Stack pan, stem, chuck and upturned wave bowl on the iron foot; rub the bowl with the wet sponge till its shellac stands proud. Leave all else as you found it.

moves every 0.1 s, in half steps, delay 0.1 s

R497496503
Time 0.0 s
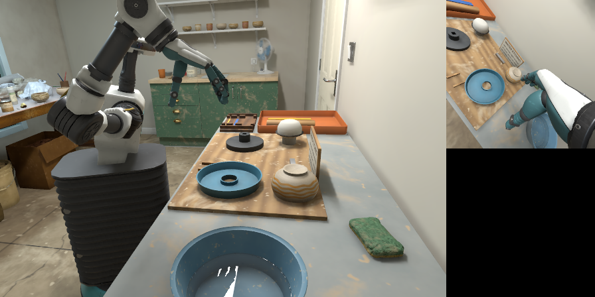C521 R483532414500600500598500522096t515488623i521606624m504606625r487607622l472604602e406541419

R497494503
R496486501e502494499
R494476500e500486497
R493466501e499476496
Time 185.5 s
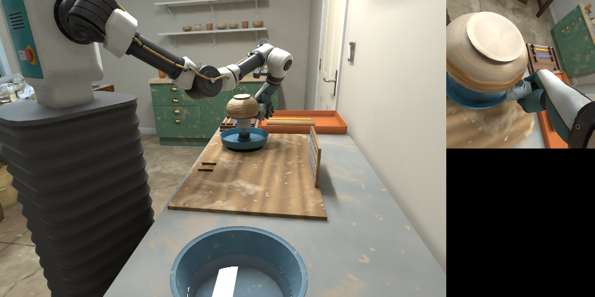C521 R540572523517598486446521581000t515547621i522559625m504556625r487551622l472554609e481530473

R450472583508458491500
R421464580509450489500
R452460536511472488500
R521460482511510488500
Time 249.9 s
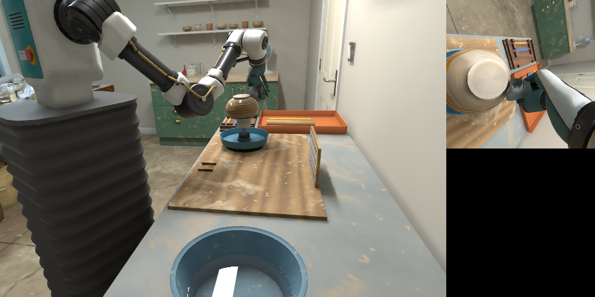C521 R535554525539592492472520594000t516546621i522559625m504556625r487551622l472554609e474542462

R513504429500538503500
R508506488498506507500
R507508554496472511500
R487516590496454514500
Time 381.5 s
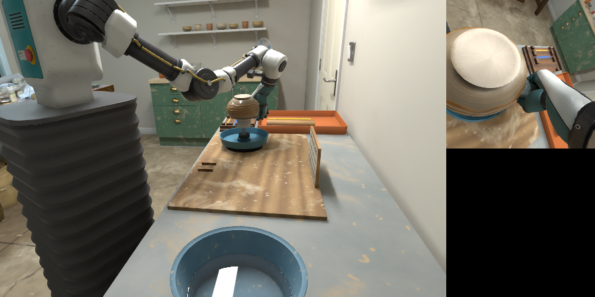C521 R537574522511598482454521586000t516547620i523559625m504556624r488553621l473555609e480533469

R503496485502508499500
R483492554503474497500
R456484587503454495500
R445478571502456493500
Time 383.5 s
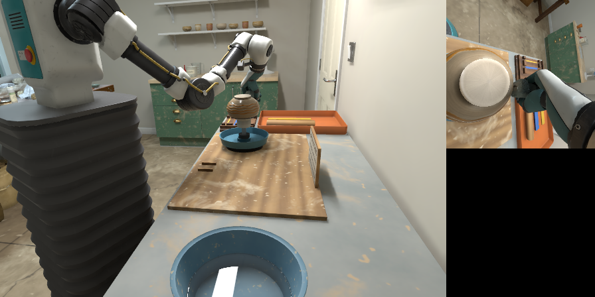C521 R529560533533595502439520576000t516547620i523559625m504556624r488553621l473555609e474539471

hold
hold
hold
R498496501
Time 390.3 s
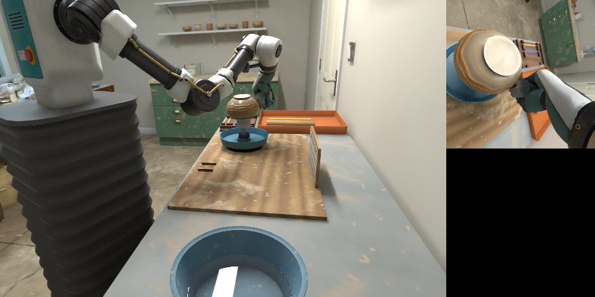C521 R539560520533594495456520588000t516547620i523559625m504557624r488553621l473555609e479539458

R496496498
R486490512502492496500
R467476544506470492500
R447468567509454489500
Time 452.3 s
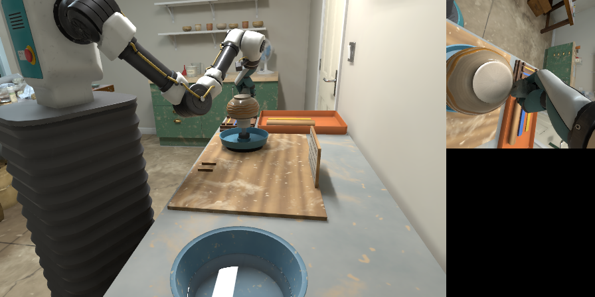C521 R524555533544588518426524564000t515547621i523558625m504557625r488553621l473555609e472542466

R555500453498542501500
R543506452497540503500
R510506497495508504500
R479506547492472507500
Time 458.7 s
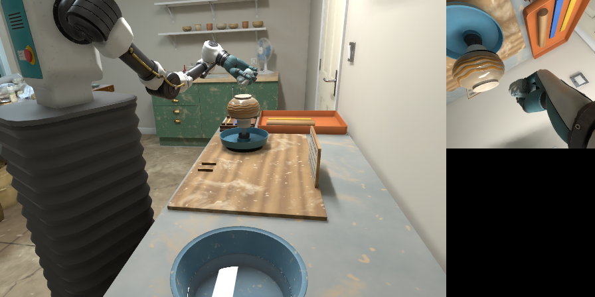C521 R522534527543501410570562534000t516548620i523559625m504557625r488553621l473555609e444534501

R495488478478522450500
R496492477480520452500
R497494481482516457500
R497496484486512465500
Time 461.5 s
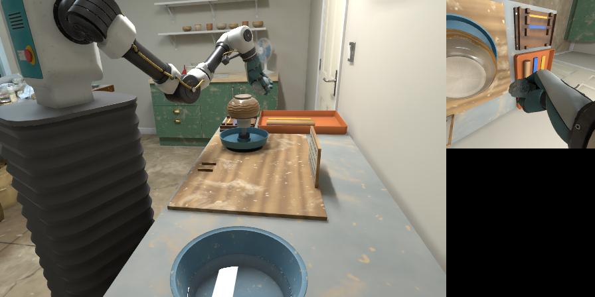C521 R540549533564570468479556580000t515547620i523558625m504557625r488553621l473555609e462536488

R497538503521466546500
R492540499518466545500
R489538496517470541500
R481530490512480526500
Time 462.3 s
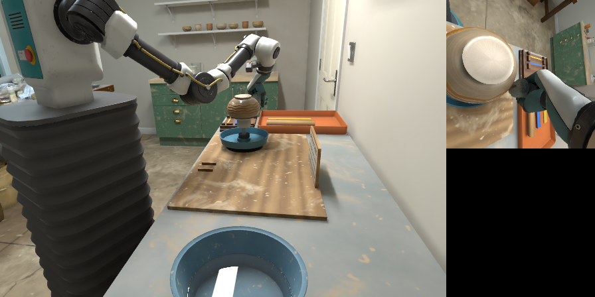C521 R535563532534594499436524573000t515547621i523558625m504557625r488553621l473555609e476535472

hold
hold
R497496500
hold
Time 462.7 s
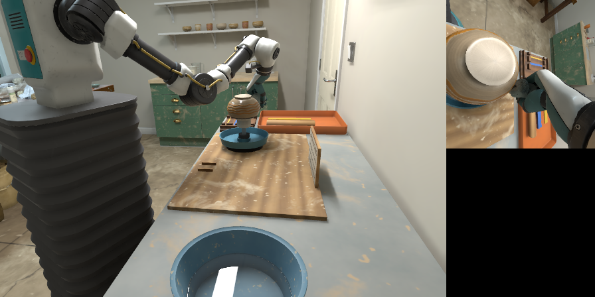C521 R535563531534594499436524573000t515547621i523558625m504557625r488553621l473555609e476535472

R494494500
hold
hold
hold
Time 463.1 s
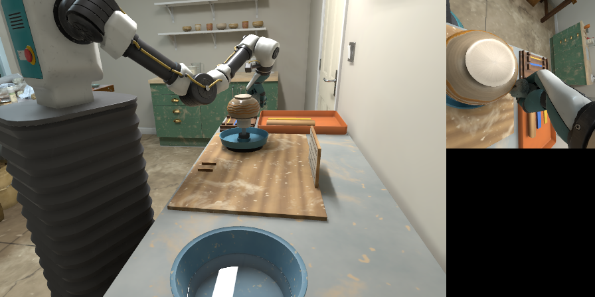C521 R535563531534594499436524573000t515547621i523558625m504557625r488553621l473555609e476535472

R497506500497500503500
R501516492494504505500
R516526460492520509500
R526530438492530509500
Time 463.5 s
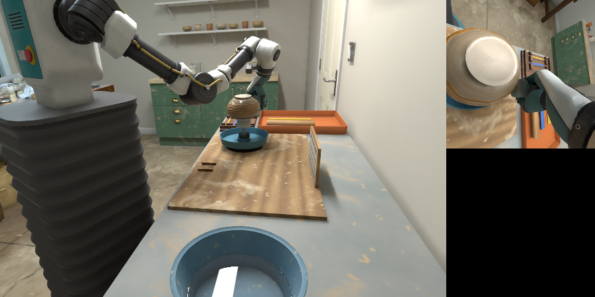C521 R535566530531595496437524574000t515547621i523558625m504557625r488553621l473555609e476535473

R506526482492506509500
R471518543491472508500
R434508570492452507500
R424502552494456505500
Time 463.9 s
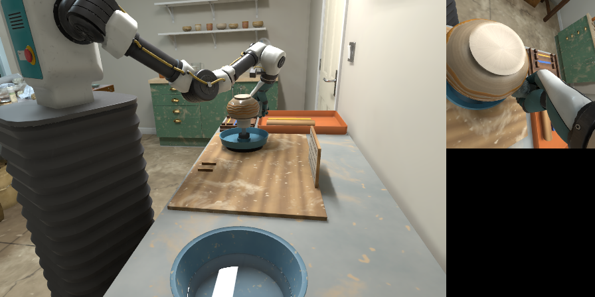C521 R532572532525596491430524567000t515547621i523558625m504557625r488553621l473555609e476532478

R474506506494488505500
R535510464494524502500
R561508432497544503500
R546502431498540501500
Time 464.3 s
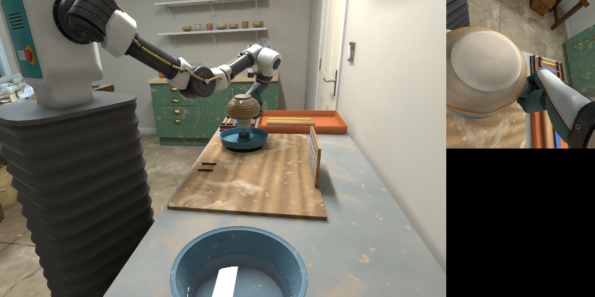C521 R533574530522597486432525568000t515547621i523558625m504557625r488553621l473555609e476531479

R508496485502508499500
R471490546503474497500
R436482570503454495500
R429478556503456495500
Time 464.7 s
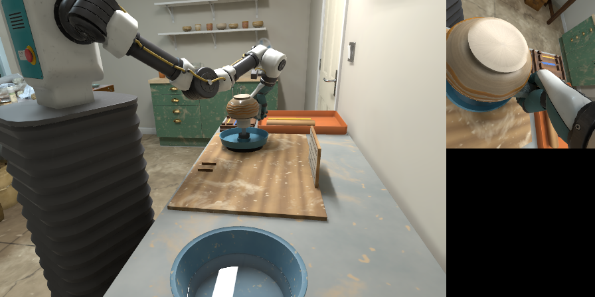C521 R531573532524597489428525564000t515547621i523558625m504557625r488553621l473555609e476531480

R481482511506490495500
R545488469508524493500
R569492436506542495500
R552494432505540496500
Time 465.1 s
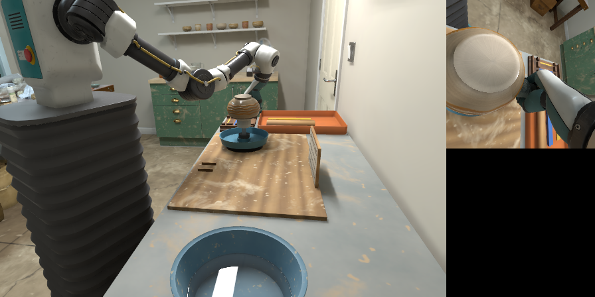C521 R533571531527596491431526568000t515547621i523558625m504557625r488553621l473555609e475533478

R508498485500508500500
R465500548497472503500
R431500570495454504500
R424502547493458504500
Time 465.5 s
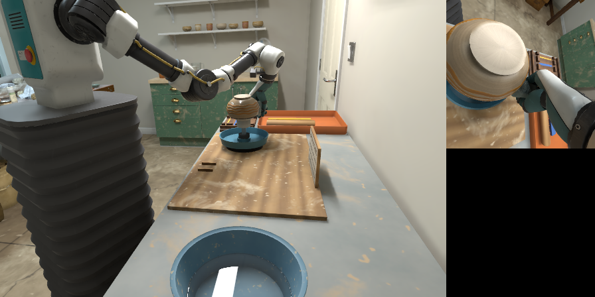C521 R531571533527596492427525563000t515547621i523558625m504557625r488553621l473555609e475532479

R476508502493490504500
R538512465495524504500
R565508434497544503500
R549500434498540501500
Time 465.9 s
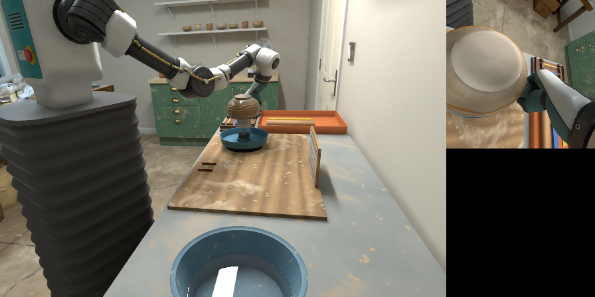C521 R534574528523596486431526568000t515547621i523558625m504557625r488553621l473555609e477531477

R510494487502508499500
R469492547503472497500
R432484569505454496500
R427478550505458493500
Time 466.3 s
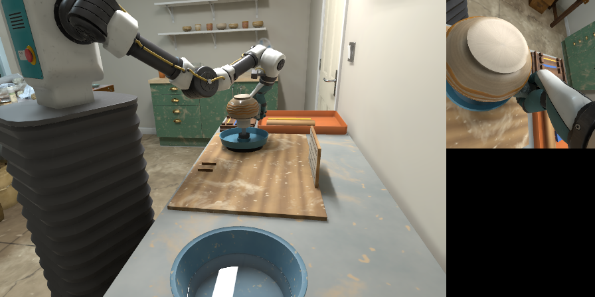C521 R530573533525596490425526561000t515547621i523558625m504557625r488553621l473555609e475531481

R481482508505490493500
R545488472506524495500
R571496439504544499500
R553502433500540503500
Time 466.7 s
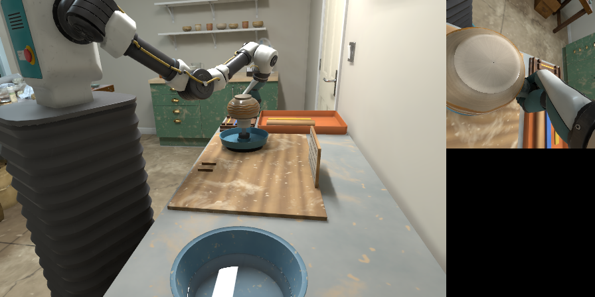C521 R534571530528596491431527567000t515547621i523558625m504557625r488553621l473555609e477532476

R507508484495508504500
R463508543494474505500
R428502564494454502500
R424496544496456501500
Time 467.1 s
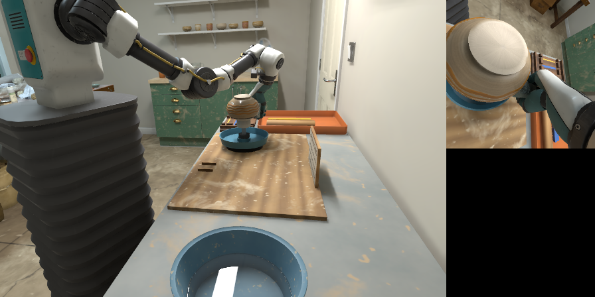C521 R530573533526596490424527559000t515547621i523558625m504557625r488553621l473555609e475531481

R478496505500488500500
R545496472503526497500
R571492442505544496500
R556484439508540493500
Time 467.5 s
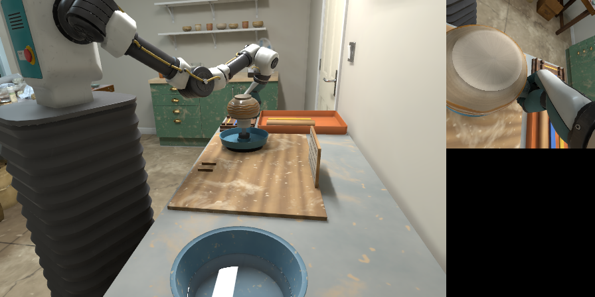C521 R532573531527596489426527562000t515547621i523558625m504557625r488553621l473555609e475531481

R511478491509508492500
R465474551511472491500
R431464570512456490500
R421458549511458491500
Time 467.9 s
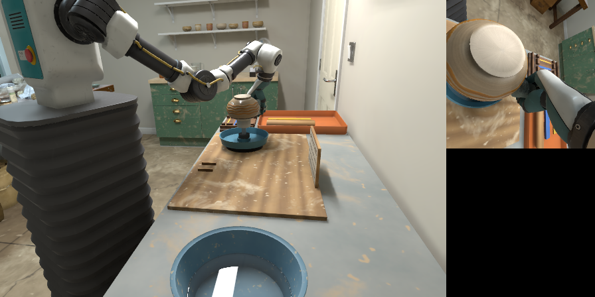C521 R533569533531595497427527563000t515547621i523558625m504557625r488553621l473555609e476533476

R442472521506472495500
R471486503503486497500
R492498497
R496498498
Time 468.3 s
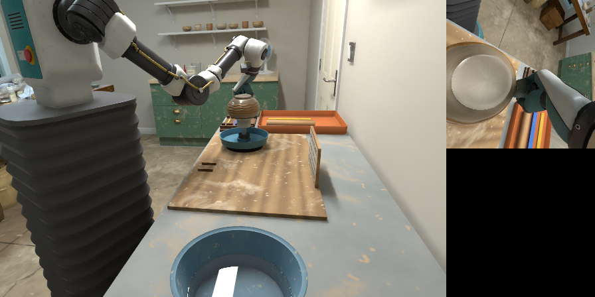C521 R523564537535593506418527550000t515547621i523558625m504557625r488553621l473555609e470537479

hold
hold
hold
hold
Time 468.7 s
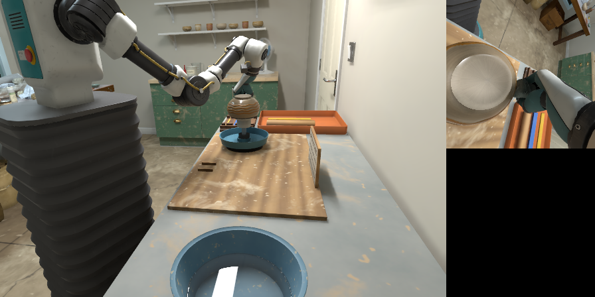C521 R523564538535594506418527550000t515547621i523558625m504557625r488553621l473555609e470537479

R500490518
R507484539502500499500
R521464556508502493500
R535448559509504489500
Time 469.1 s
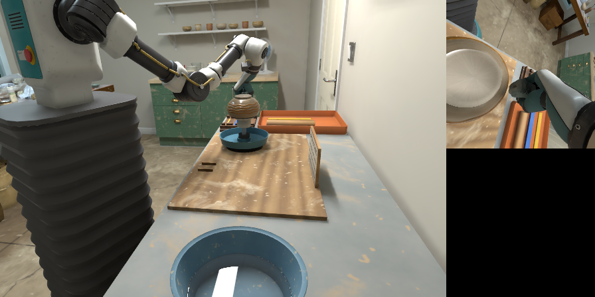C521 R524563543535593507418527551000t515547621i523558625m504557625r488553621l473555609e470534483

R549440551505502490500
R553444534500500497500
R546456513497498503500
R533470498495498507500
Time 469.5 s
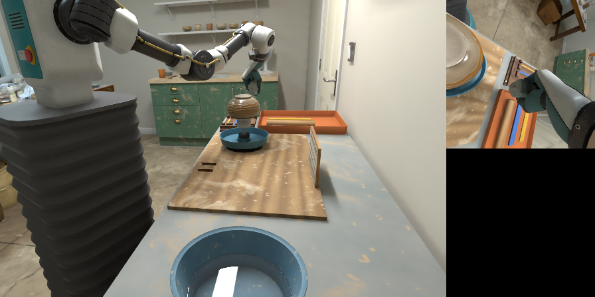C521 R535552553539592509420529552000t515547621i523558625m504557625r488553621l473555609e475519492

R518480493495498507500
R508486493497498505500
R499492496
hold
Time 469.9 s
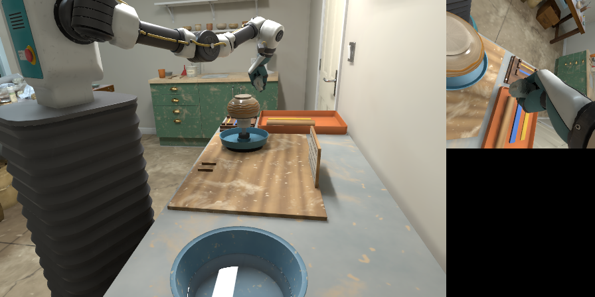C521 R539549552534594507418527550000t515547621i523558625m504557625r488553621l473555609e480503495

hold
hold
hold
hold
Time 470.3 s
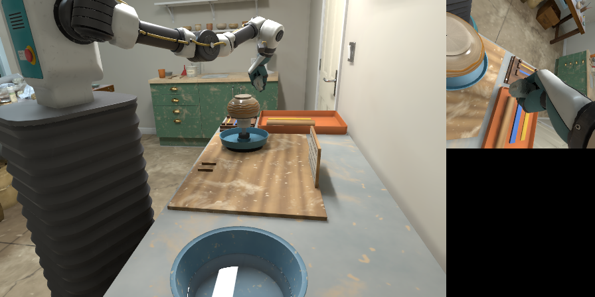C521 R539549552534594507418527550000t515547621i523558625m504557625r488553621l473555609e480504495

hold
R495496497
hold
hold
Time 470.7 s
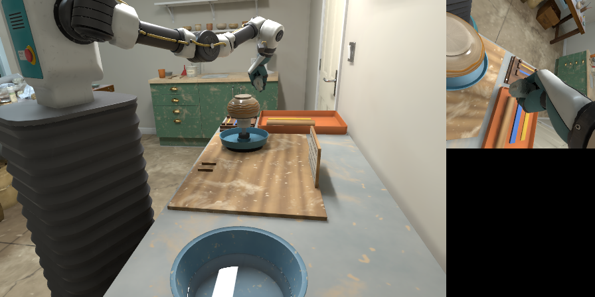C521 R539549551534594507418527550000t515547621i523558625m504557625r488553621l473555609e480504495

hold
B498498500
B492492498
B484484496
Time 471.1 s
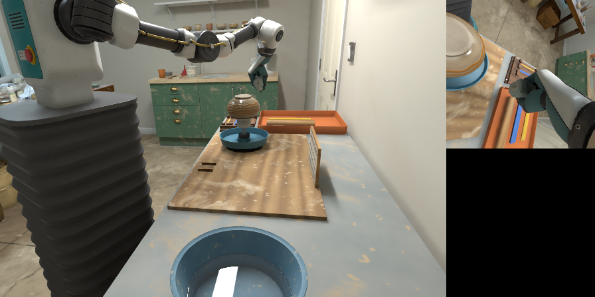C521 R539549551534594506418527550000t515547621i523558625m504557625r488553621l473555609e480504494

R497494490 B479478495
B478477495
B482482496
B489490498
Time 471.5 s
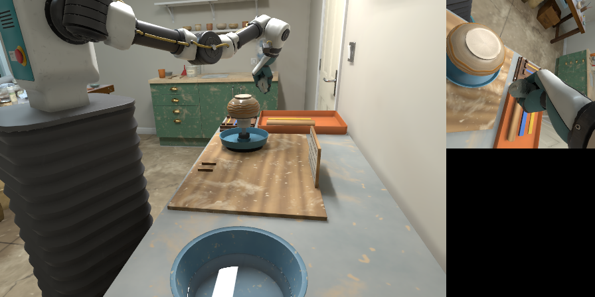C521 R542548535535594506418527551000t515547621i523558625m504557625r488553621l473555609e482505482

hold
hold
hold
hold
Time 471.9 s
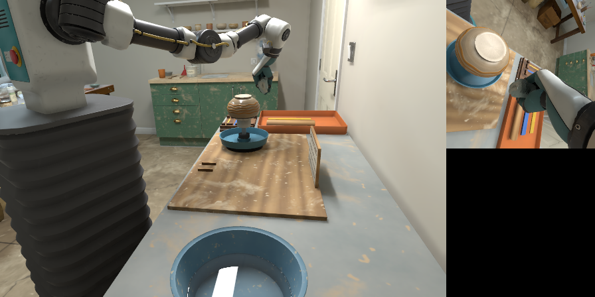C521 R541548535535594506418527551000t515547621i523558625m504557625r488553621l473555609e482504479

hold
hold
hold
hold
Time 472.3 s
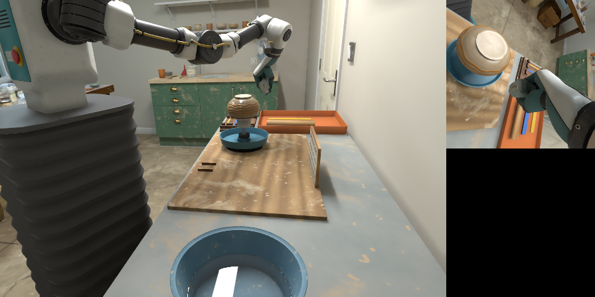C521 R543549533534594506419527552000t515547621i523558625m504557625r488553621l473555609e482504478

hold
hold
hold
hold
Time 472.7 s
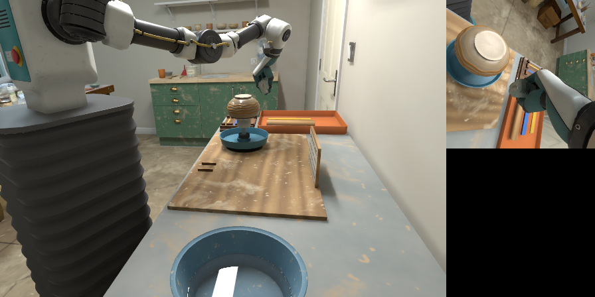C521 R542549534535594506418527551000t515547621i523558625m504557625r488553621l473555609e482504479

R510500475497518500500
R525504455494536500500
R536508440492550499500
R540506436490558501500
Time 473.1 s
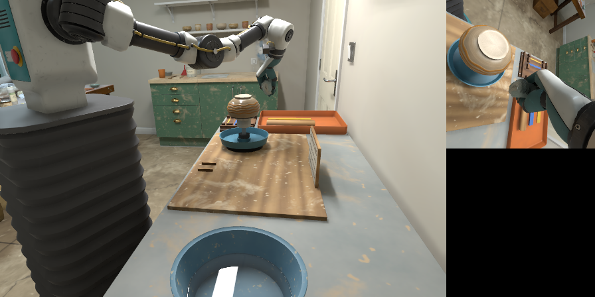C521 R547550526535594495432529567000t515547621i523558625m504557625r488553621l473555609e484510474

R542506432490560501500
R542508432492560499500
R542510432492560499500
R541508431492560499500
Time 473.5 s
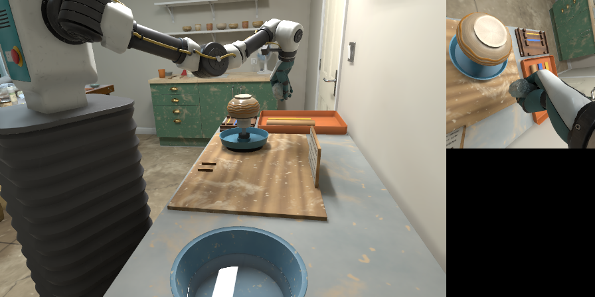C521 R556552513529593477462533586000t515547621i523558625m504557625r488553621l473555609e486513468

R537508429494560500500
R534510432496560498500
R531512429496562498500
R530510430496560498500
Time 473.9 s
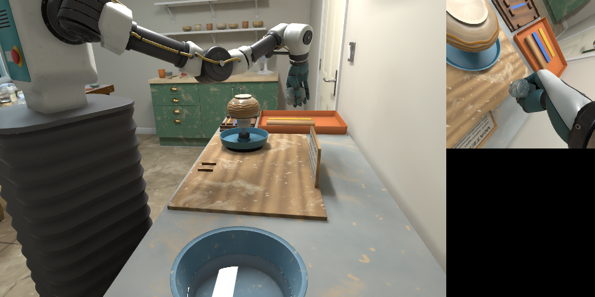C521 R564555498515592463503537593000t515547621i523558625m504557625r488553621l473555609e489517461

R527512430497560497500
R525512428499560496500
R524512427499560496500
R524512427500560494500
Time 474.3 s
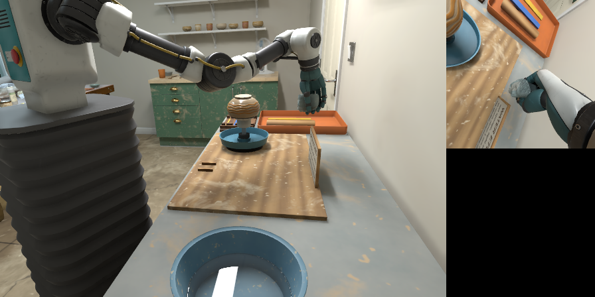C521 R571559480497591459547538580000t516547621i523558625m504557625r488553621l473555609e491521450

R520514428502560496500
R518514426503562495500
R517514425503560492500
R514516425503560492500
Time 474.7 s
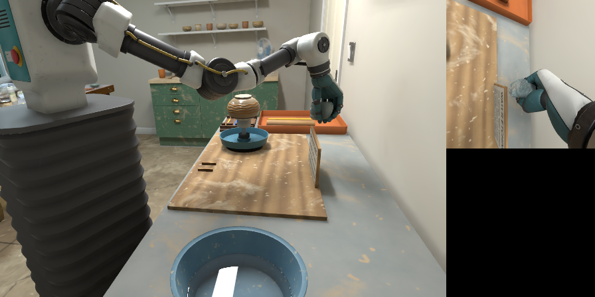C521 R575562467484592465575534556000t516547621i523558625m504557625r488553621l473555609e492524443

R513516423503560492500
R513516423505562490500
R509516424505560490500
R506516421505560488500
